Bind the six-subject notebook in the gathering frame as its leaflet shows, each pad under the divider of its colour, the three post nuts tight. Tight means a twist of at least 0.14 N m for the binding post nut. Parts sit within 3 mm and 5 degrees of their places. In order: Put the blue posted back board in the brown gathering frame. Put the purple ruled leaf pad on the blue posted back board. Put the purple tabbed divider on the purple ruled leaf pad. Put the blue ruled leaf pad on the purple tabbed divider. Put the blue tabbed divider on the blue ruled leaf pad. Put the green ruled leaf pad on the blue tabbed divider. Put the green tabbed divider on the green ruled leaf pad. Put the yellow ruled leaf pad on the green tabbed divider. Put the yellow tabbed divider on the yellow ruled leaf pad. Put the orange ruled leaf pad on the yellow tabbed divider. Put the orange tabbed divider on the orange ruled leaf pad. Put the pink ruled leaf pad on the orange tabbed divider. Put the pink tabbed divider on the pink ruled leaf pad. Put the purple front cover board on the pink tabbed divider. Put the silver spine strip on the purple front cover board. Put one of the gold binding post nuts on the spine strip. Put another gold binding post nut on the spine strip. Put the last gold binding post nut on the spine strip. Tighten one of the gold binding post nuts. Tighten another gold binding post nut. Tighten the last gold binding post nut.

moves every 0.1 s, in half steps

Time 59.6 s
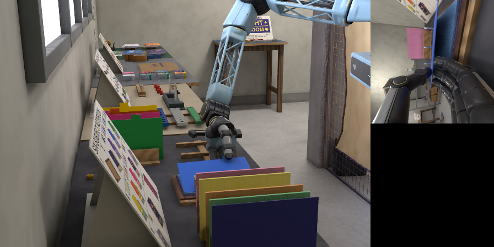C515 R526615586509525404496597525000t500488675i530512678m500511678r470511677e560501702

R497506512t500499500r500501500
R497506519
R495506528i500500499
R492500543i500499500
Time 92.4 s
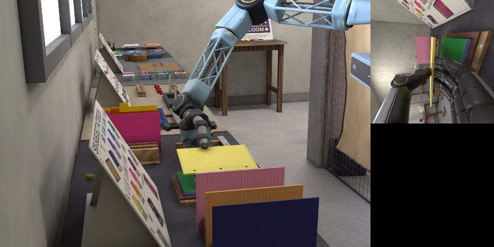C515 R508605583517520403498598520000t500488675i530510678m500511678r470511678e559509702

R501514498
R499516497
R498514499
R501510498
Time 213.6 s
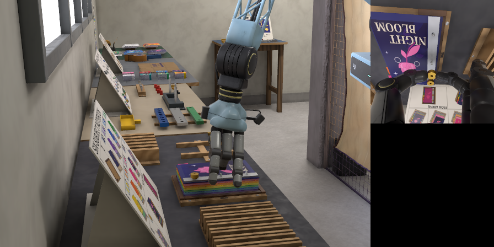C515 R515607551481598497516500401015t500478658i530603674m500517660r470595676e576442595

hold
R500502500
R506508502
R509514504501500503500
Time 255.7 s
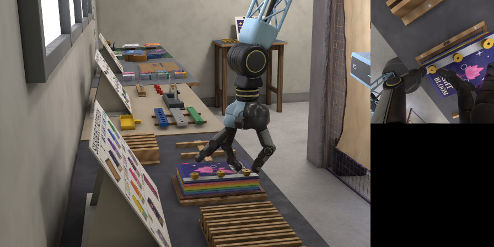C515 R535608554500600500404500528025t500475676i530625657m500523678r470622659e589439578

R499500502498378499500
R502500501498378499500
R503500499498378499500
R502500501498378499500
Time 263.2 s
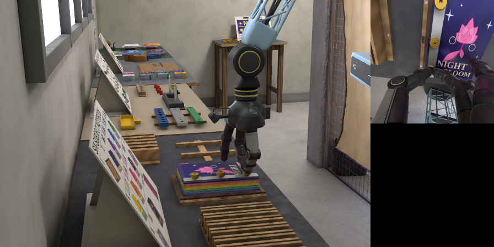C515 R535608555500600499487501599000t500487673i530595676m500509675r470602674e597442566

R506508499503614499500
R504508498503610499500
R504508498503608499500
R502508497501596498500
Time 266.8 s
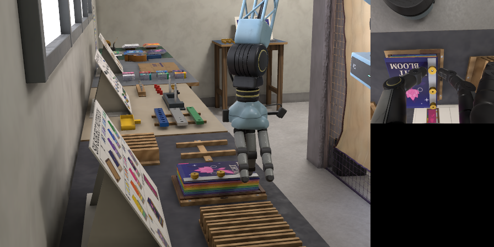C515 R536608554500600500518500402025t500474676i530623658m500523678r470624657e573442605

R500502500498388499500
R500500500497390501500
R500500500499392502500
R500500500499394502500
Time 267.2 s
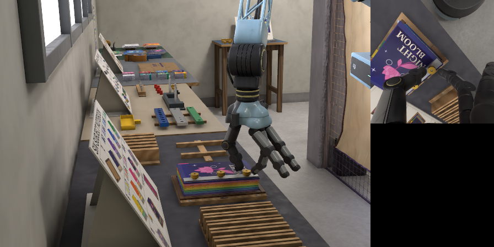C515 R536608554500600500584500445025t500475676i530623658m500523678r470624657e566446616

R500504500500398500500
R500504500498400499500
R500504500498402499500
R502504501499402502500
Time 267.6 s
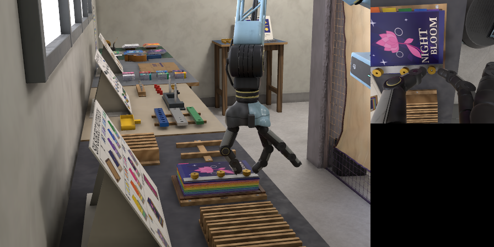C515 R536609554500600500599500515025t500475676i530623658m500523678r470624657e560452625

R500504500499420502500
R500502500500458500500
R500500500500488500500
hold
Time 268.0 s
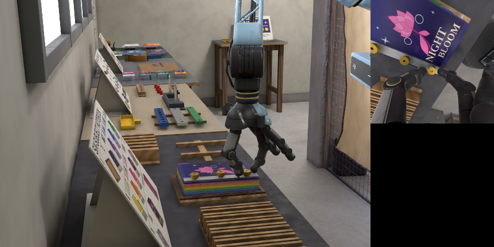C515 R536610554500600500587500550025t500475676i530623658m500523678r470624657e558455629

hold
Rt500503500m500497500
Rt500505500m500496500
Rt500505500m500496500
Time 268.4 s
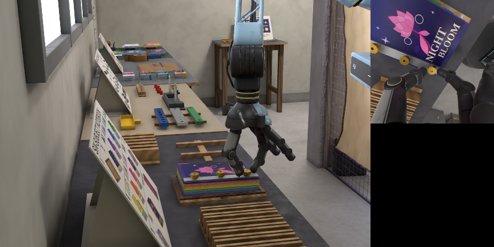C515 R536609554500600500587500549021t500477676i530623658m500521678r470624657e558455629

Rt500505500m500496500
Rt500500499m500496500
Rt500501500m500499500
Rt500508497i500499500m500489496r500498502
Rt500517494i500496503m500478490r500494505
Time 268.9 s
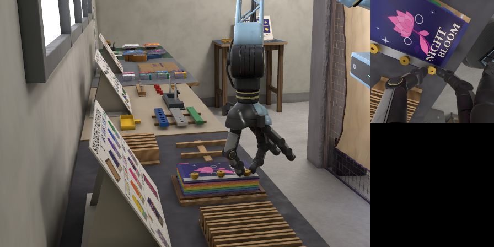C515 R536609554500600500587500549016t500478676i530623659m500518678r470624657e558455629

Rt500523490i500493506m500469484r500493506
Ri500494505r500492506
Rt500518492i500495504m500475488r500492506
Rt500511495i500496503m500480490r500492506
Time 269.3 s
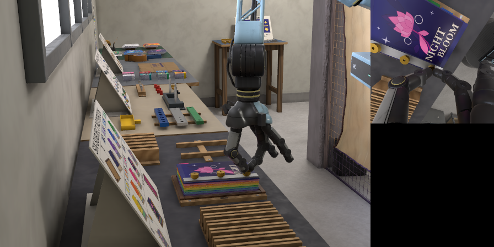C515 R536609554500600500587500549000t500488672i530613666m500510675r470615664e558455630

R500506500i500496502m500479490r500492505
Rt500512495i500497502m500477489r500492505
Rt500513494i500498501m500477488r500492505
Ri500494503m500476488r500492505
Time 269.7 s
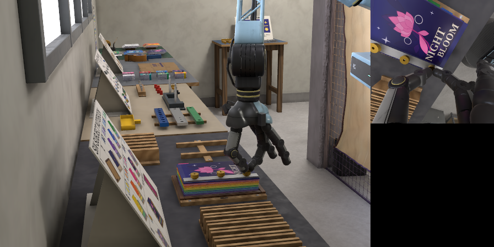C515 R536609554500600500587500549000t500488673i530609669m500510675r470606671e558454630

Ri500495503r500492504
Ri500494503r500494503
R500504500500502500500i500494503r500495502
R500502500500508500500
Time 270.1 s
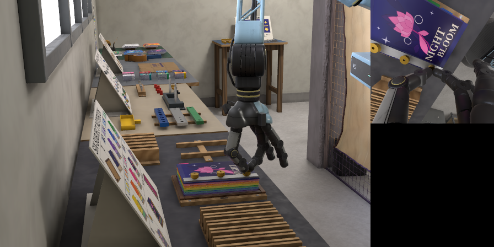C515 R536608555500600500587500549000t500488673i530602673m500510675r470597675e558454630

R498502499500520500500i500495502r500497501
R498502499501536498500
R498504499501554498500i500496502
R498504499500574500500
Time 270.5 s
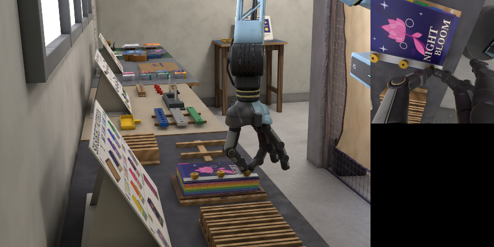C515 R536608554501600500596500528000t500488673i530596675m500510675r470595676e560453627

R500506500500590500500
R501506498500598500500
R500508500501602498500
R500508500501604498500
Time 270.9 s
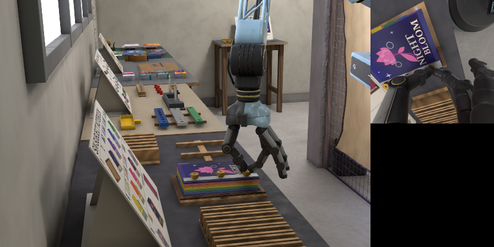C515 R536608554500600499596500472000t500488673i530595676m500510675r470595676e565447618

R500508500501606498500
R500508500501610498500
R499508502501612498500
R501508503501612498500
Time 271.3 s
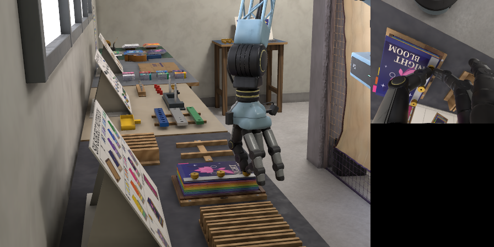C515 R536608553500600499542499409000t500488673i530595677m500510675r470595676e570443608

R501508503501614498500
R501508503501618498500
R502508504501620498500
R502508504501622498500
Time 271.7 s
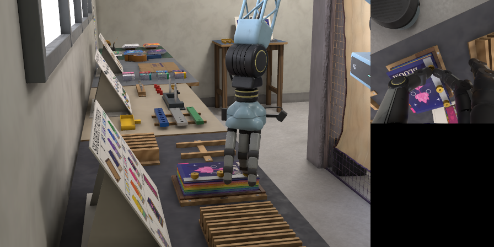C515 R535608554500600499462499407000t500488673i530595677m500510675r470595676e576441597

R503508502503626499500
R503508502503628499500
R505508503501624498500
R505508503501608498500
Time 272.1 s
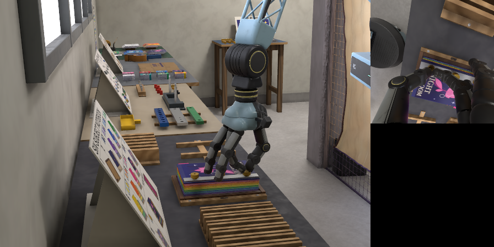C515 R535608554500600500405500470000t500488673i530595677m500510675r470595676e583439587

R505508503501588498500
R504508501500552500500
R504508501500522500500
hold
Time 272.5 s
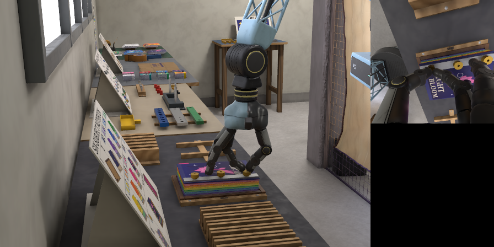C515 R535608554500600499401500510000t500487673i530595677m500510675r470595676e586439582

hold
R504510501501512498500
R503510499501524498500
R503510499500528500500
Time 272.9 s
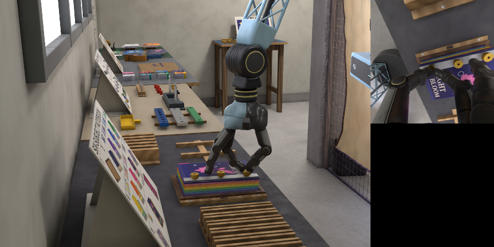C515 R535608554500600500402500518000t500487673i530595677m500510675r470595676e587440580

R504510501500528500500
R504510501500530500500
R503510499501530498500
R503510499501530498500
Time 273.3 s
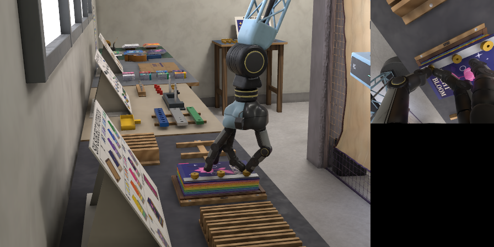C515 R535608555500600500407500537000t500487673i530595677m500510675r470595676e588440578

R503510499500528500500
R503510499500518500500
R503510499500508500500
hold
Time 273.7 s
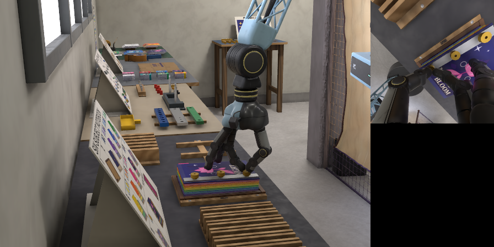C515 R535608555500600500412500548000t500487673i530595677m500510675r470595676e589440577

hold
R503510499500514500500
R503510499500526500500
R503510499500532500500
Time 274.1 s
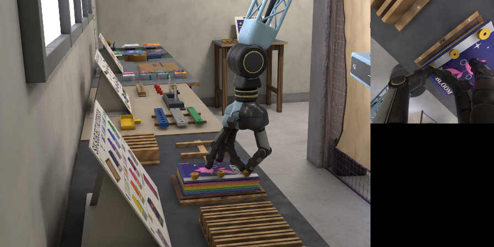C515 R535608555500600499417500555000t500487673i530595677m500510675r470595676e590440576

R503510499501532498500
R503510499501532498500
R503510499500532500500
R503510499500522500500
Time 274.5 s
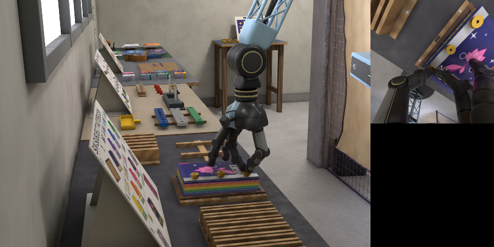C515 R535608555500600499430500572000t500487673i530595677m500510675r470595676e592440573

hold
hold
R503508499m500477487
R504504498t500507496i500508496m500485492r500508497
R504498498t500494500i500517491m500502499r500520489
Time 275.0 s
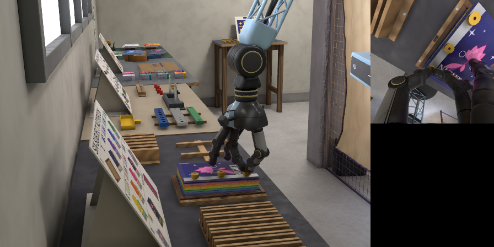C515 R535608555500600500433500574000t500487673i530596676m500511675r470597675e592440573

R504490498500494500500t500485502i500528482m500514502r500522487
R504484498500454500500t500483503i500521485m500517503r500518488
R501482498500410500500t500488503i500513489r500513489
R494484498500384500500i500505496m500506501
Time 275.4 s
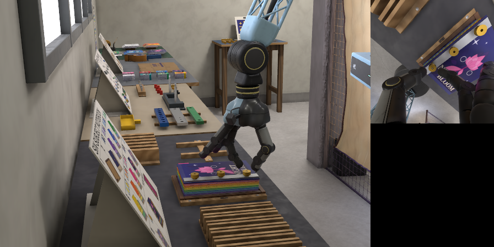C515 R536606554500600500413500550029t500473675i530620661m500525678r470621660e592438577

R487486498498380499500i500505496
R478490497498384499500r500503497
R468496498498386499500r500503497
R460500495500388500500r500503497
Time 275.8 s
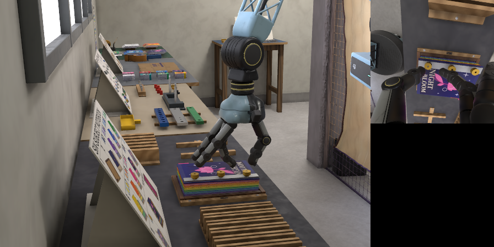C515 R531604554500600500405500468032t500472676i530623658m500527678r470619662e584438588

R452500492499392502500r500503497
R450500492498394499500r500506494
R447500493498396499500
R447502493498398499500
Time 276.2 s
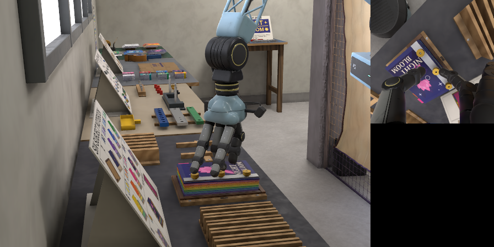C515 R521604552500600500455500411032t500472676i530623658m500527678r470618663e574443598

R450500492499400502500
R450500492499400502500
R451500494497402501500
R453502495498406499500
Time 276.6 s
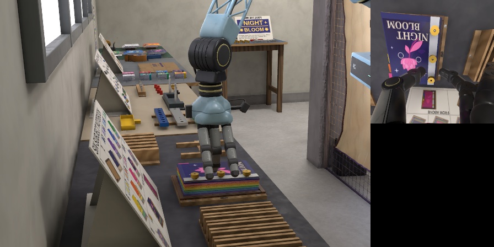C515 R511604550500600500525500403032t500472676i530623658m500527678r470619662e564450609

R459500496499406502500
R466500494499406502500
R470500494499404502500
R478502497499406502500
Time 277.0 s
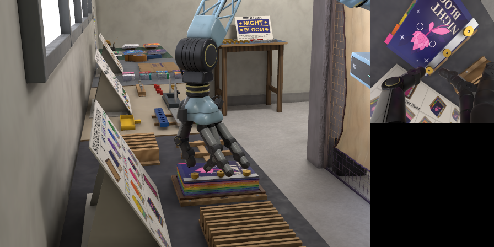C515 R503604550500600500580500440032t500472676i530623658m500527678r470619662e557458617

R484500499497406501500
R491502499500406500500
R494508501500404500500
R499514497499404502500
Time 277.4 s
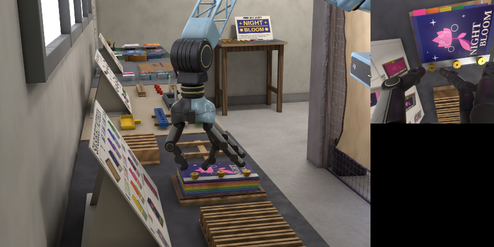C515 R501604549501600500600499505032t500472676i530623658m500527678r470619662e552465625

R500514500497406501500
R500514500499406502500
R500512500500426500500
R500506500500462500500
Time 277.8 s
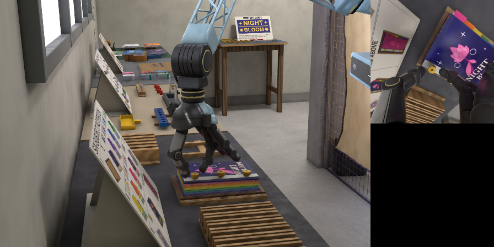C515 R501607549500600500580500559032t500472676i530623658m500527678r470619662e549472630

hold
R502500501
hold
hold
